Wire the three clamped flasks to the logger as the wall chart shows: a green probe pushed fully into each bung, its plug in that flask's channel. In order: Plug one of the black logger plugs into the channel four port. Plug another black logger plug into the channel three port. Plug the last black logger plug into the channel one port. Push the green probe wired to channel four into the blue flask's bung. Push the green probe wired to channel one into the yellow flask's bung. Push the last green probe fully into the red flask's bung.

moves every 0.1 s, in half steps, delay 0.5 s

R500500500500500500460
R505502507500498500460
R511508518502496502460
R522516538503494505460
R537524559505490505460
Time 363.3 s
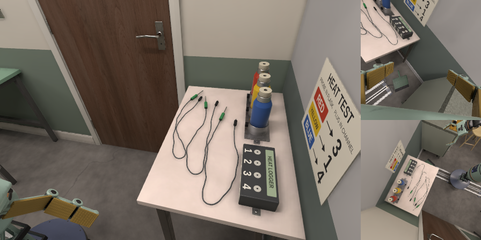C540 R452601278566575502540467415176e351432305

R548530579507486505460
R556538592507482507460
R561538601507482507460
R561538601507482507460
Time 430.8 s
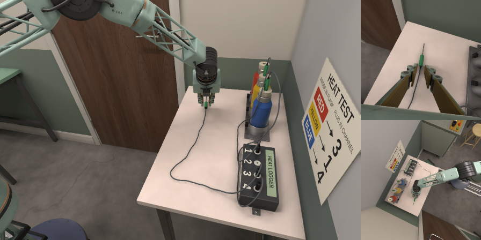C540 R517669481504588546600500491026e426523405

R502532525
R502524514502504498500
R501516504
R502508502
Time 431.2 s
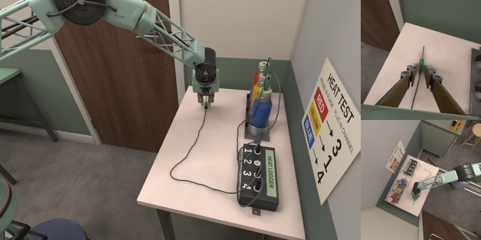C540 R518675488505589546599500490026e426529410

R500502500
hold
hold
R500502500500500500473
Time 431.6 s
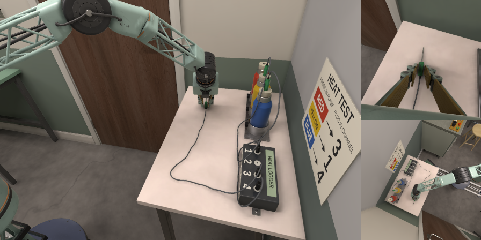C540 R518680491506589546599500488026e427535412

hold
hold
hold
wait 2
R500496500498498500500
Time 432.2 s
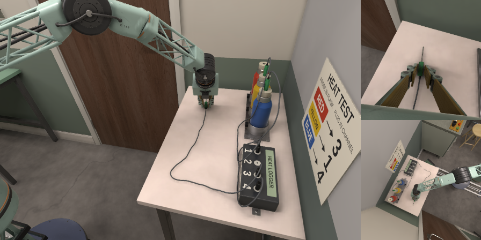C540 R518680491506588547599500488026e427535412

R500486500498498498500
R502468500495494493500
R504448501490488486500
R508432501483482477500
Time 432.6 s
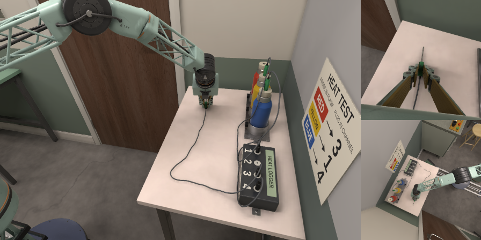C540 R518680491506588546599500488016e427535412

R514416502479474468500
R520406503473468463500
R524406504472466461500
R531408507470464459500
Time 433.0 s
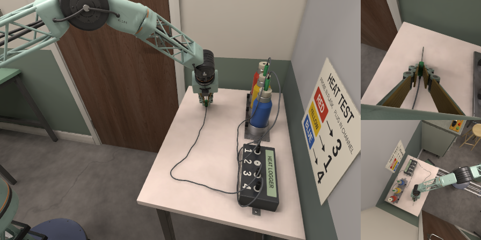C540 R519673491509589544600493493016e425529413

R537406508470462457500
R545408509472462459500
R551408510472462459500
R557410511470462459500
